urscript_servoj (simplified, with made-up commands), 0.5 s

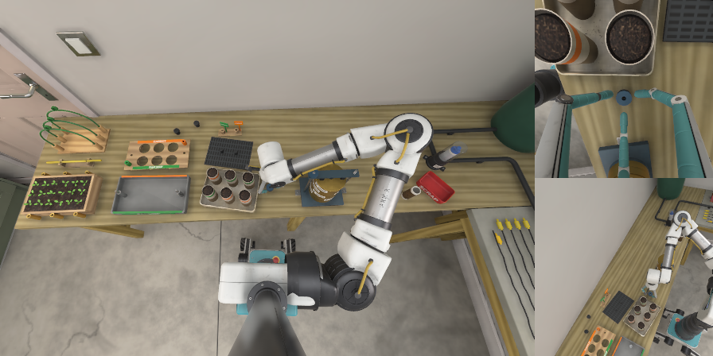R joints 116 25 -116 135 95 -64 140, 393 -5 39, 0 0 -100, 81 -59 0, 48, tips 0 -30 199, 26 15 199, -26 15 200. Torso joints 337. Base. Camera 73 -4 962, 36 1 -93, 2 -100 0
servoj([2.0332, 0.4357, -2.0310, 2.3558, 1.6528, -1.1190, 2.4435])
rq_move(185)
set_thumb([0.000, -0.030, 0.199])
set_index([0.026, 0.015, 0.199])
set_middle([-0.026, 0.015, 0.200])
set_torso([0.337])
set_base([0.000, 0.000, 0.0000])

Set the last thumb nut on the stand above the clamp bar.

servoj([1.9879, 0.4255, -2.0692, 2.3516, 1.5775, -1.0999, 2.4694])
rq_move(186)
set_base([0.000, 0.000, -0.0001])
